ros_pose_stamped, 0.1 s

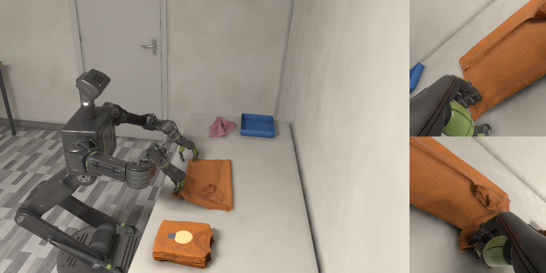R 447 -91 795, 1 0 -100, 98 -20 1, 0, tips 16 56 117, 24 54 125, 5 39 120, -13 47 122, -28 49 109. L 481 175 797, 7 -1 -100, -100 -1 -7, 44, tips 15 -17 124, 21 -76 125, 4 -76 125, -13 -76 122, -28 -78 110. Base. Camera 573 -1474 1827, 0 88 -47, 100 3 4
right_pose: {position: {x: 0.4466, y: -0.0906, z: 0.7954}, orientation: {x: 0.774, y: 0.634, z: 0.004, w: 0.004}}
right_gripper: {position: 0.0000}
right_thumb: {thumb_x: 0.0157, thumb_y: 0.0563, thumb_z: 0.1174}
right_index: {index_x: 0.0244, index_y: 0.0539, index_z: 0.1247}
right_middle: {middle_x: 0.0050, middle_y: 0.0387, middle_z: 0.1202}
right_ring: {ring_x: -0.0126, ring_y: 0.0470, ring_z: 0.1217}
right_little: {little_x: -0.0276, little_y: 0.0492, little_z: 0.1095}
left_pose: {position: {x: 0.4815, y: 0.1750, z: 0.7968}, orientation: {x: -0.709, y: 0.704, z: -0.028, w: 0.024}}
left_gripper: {position: 0.0437}
left_thumb: {thumb_x: 0.0149, thumb_y: -0.0172, thumb_z: 0.1243}
left_index: {index_x: 0.0212, index_y: -0.0758, index_z: 0.1254}
left_middle: {middle_x: 0.0041, middle_y: -0.0760, middle_z: 0.1255}
left_ring: {ring_x: -0.0126, ring_y: -0.0765, ring_z: 0.1218}
left_little: {little_x: -0.0278, little_y: -0.0780, little_z: 0.1095}
base: {forward: 0.0000, left: 0.0000, turn_left: 0.000}

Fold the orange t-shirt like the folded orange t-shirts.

right_pose: {position: {x: 0.4469, y: -0.0905, z: 0.7951}, orientation: {x: 0.774, y: 0.634, z: 0.004, w: 0.004}}
right_thumb: {thumb_x: 0.0194, thumb_y: 0.0709, thumb_z: 0.1081}
right_index: {index_x: 0.0203, index_y: 0.0389, index_z: 0.1168}
right_middle: {middle_x: 0.0055, middle_y: 0.0379, middle_z: 0.1204}
right_little: {little_x: -0.0275, little_y: 0.0492, little_z: 0.1095}
left_pose: {position: {x: 0.4812, y: 0.1753, z: 0.7937}, orientation: {x: -0.709, y: 0.704, z: -0.028, w: 0.026}}
left_gripper: {position: 0.0415}
left_thumb: {thumb_x: 0.0149, thumb_y: -0.0192, thumb_z: 0.1243}
left_index: {index_x: 0.0212, index_y: -0.0748, index_z: 0.1254}
left_middle: {middle_x: 0.0041, middle_y: -0.0750, middle_z: 0.1255}
left_ring: {ring_x: -0.0126, ring_y: -0.0725, ring_z: 0.1218}
left_little: {little_x: -0.0278, little_y: -0.0740, little_z: 0.1095}
base: {forward: 0.0002, left: 0.0000, turn_left: 0.000}
